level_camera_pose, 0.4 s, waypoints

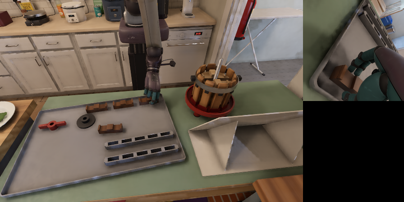R -12 526 576, -27 96 -6, 19 0 -98, 37, tips 15 21 124, 23 73 125, 7 73 125, -10 40 66, -22 39 59. Base. Camera 1415, -1 68 73, 100 2 0
R497632394473596494519500402037t500500500i500500500m500500500r500500500l500500500 B500500500

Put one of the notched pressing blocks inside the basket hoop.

R497632394473596494519500402025t500506500i500492500m500494500r500500499
